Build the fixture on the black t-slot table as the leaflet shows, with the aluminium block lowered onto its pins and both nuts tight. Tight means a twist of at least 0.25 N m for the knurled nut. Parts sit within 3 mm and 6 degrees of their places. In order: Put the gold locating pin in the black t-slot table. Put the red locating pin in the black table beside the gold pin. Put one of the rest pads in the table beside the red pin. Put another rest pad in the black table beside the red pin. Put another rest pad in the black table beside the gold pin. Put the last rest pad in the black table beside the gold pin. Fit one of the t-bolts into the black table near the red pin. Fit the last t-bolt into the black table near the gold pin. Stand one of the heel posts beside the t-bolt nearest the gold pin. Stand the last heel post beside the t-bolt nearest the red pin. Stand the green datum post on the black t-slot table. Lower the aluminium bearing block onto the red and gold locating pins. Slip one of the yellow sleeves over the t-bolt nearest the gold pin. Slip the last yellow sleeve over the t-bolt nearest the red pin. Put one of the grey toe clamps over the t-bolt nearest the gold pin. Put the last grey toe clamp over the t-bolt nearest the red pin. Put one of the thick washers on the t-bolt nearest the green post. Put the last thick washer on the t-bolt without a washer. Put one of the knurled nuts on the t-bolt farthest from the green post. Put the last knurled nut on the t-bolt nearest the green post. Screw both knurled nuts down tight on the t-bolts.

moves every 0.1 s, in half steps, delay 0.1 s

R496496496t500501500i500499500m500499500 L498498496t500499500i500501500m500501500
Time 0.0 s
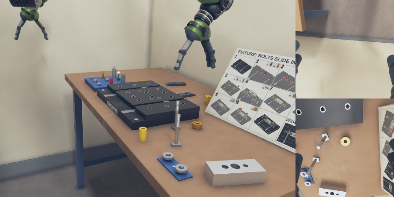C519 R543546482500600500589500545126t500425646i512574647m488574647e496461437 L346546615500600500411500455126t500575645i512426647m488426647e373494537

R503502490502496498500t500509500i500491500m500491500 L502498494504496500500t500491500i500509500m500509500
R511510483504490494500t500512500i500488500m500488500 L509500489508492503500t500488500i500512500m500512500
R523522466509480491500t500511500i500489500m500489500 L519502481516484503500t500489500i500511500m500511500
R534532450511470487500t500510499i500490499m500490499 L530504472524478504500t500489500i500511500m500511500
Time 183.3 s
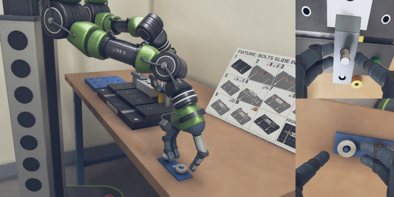C519 R526590397500600500433500574046t500468645i512531647m488531647e440511448 L518572498501600499589500546026t500522645i512478646m488478646e443512554

R498510502t500502500i500498500m500499500 L498502502t500491498i500508498m500508498
R496520504498500500500t500508499i500494499m500494499 Lt500499500i500500501m500500501
R494526504t500502500i500498500m500498500 Lt500501500i500498500m500498500
R496524502t500509498i500493499m500492499 L498500500t500502500i500497500m500497500
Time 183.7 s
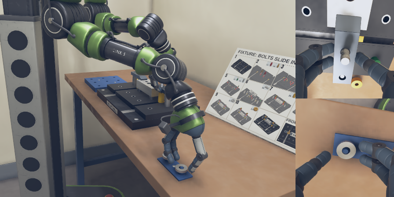C519 R525592397500600500433500574039t500472645i512528646m488528646e440511448 L518573498501600499589500546029t500523645i512477647m488477647e443512554

R498516500t500499500i500500501m500500501 L498490500t500503499i500497499m500497499
Rt500506499i500495499m500495499 L498478500t500508500i500493500m500493500
R498502500500502498500t500497501i500501500m500502500 L498468502
Ri500501500 L496468502
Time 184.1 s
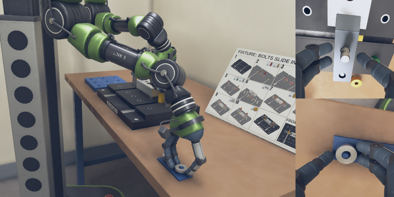C519 R525595397500600500433500574032t500476644i512525646m488525646e441511448 L518571498501600499589500546039t500528645i512472647m488472647e443512554

L496476502
R498498502500500500500
hold
hold
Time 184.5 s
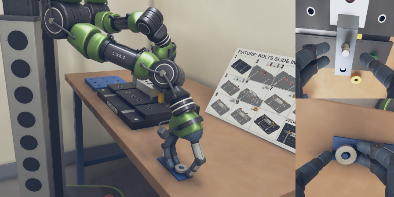C519 R525595397500600500434500575037t500473645i512526646m488527646e441511448 L517567498501600499589500546045t500532645i512469647m488469647e443512554

hold
Rt500504500i500496500m500497500 L500478506t500504500i500496500m500497500
Ri500495500m500496500 L503460516498496500500
Rt500504500 L509448545498486500500i500497500m500497500
Rt500504500i500495500m500496500 L513456577500476500500
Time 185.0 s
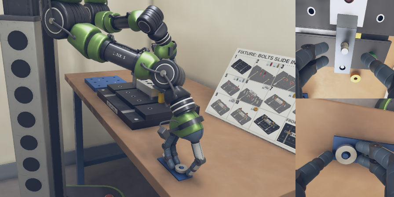C519 R525595397500600500433500575032t500475645i512524647m488525646e441511448 L518565499501600499589500546050t500534645i512467647m488468647e443512554

Rt500504500i500495500m500496500 L516478607500466500500
R498496502t500504500i500495500m500496500 L515500625500462500500
R498482502t500499500i500501500m500496500 L512520635500458500500
R497466508t500503499i500497499m500499500 L506530637502458500500
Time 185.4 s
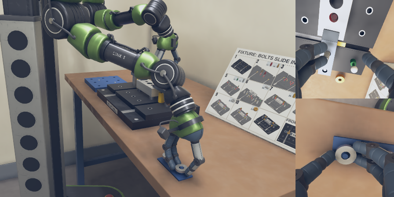C519 R525595397500600500433500575026t500478646i512520647m488521646e441511448 L521560513501600498580500560052t500535645i512466647m488466647e439511557

R496448530t500507498i500495498m500497499 L500536636502456500500
R494440556t500509497i500494498m500497499 L494538636502456500500
R492442588t500506498 L488538636502456500500
R490446610t500506498i500494498m500495498 L482540635502456500500
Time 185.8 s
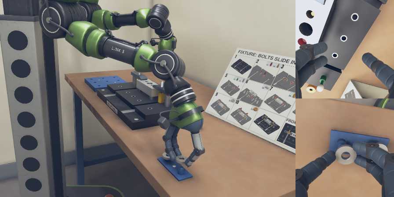C519 R525588400500600500434500575024t500479645i512520647m488521647e437511449 L521565535500600498564501577052t500535645i512466647m488466647e432511560

R487454625t500506498i500493498m500494498 L476540635502456500500
R487458629t500508498 L471540632502456500500
R489462632i500493498m500494498 L463538632502454500500
R489464632 L459538629502454500500
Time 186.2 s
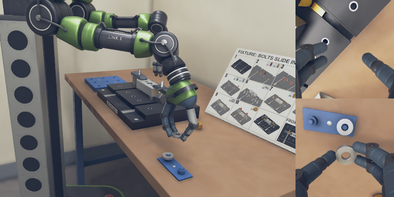C519 R523580419500600499433501575024t500479645i512520646m488521646e428510448 L518572557500600498543501590052t500535645i512466647m488466647e426510558

R489464632 L451540627502456500500
R489464632 L445540624502456500500
R489464632 L439538622502458500500
R489464632 L435540618502458500500
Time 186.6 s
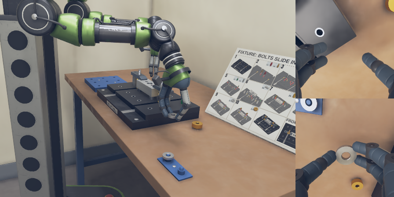C519 R522575440501600499433501575024t500479645i512520646m488521646e425509442 L511578577500600498519502598052t500535645i512466647m488466647e423510553

R488462634 L434544610502460500500
R488462634 L437548598502464500500
R488462634 L449548575504472500500
R488464634 L464546552504480500500
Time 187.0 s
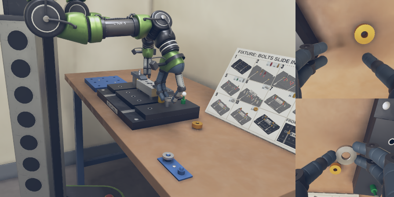C519 R520569461501600499434501575024t500479645i512520646m488521646e430510437 L501585595501600498497502600052t500535645i512466647m488466647e423509548

R488464634 L480532527
R489466632 L489518513
R489472628
R490482616 L498500502500500500500
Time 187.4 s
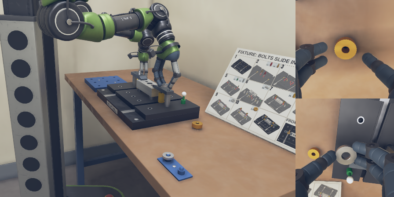C519 R518563482501600499434501575024t500479645i512520646m488521646e441511440 L497591602501600499488501599052t500535645i512466647m488466647e425510547

R489498591
R493510564
R496514534
R497508516502498500500
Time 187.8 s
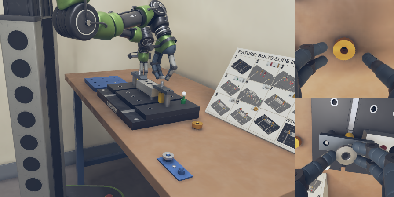C519 R517562498500600499434501575024t500479645i512520646m488521646e448512447 L497591602500600499488501599052t500535645i512466647m488466647e425510547

hold
hold
hold
hold
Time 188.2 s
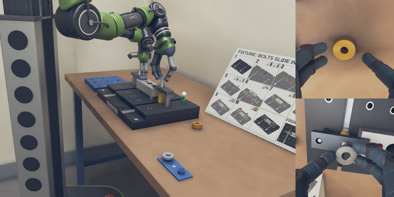C519 R517563501500600500433500574024t500479645i512520646m488521646e449511448 L497591602500600499488501599052t500535645i512466647m488466647e425510547

L498500498
R498502498
R498506496
R498510496
R498514496502500502500
R498514496
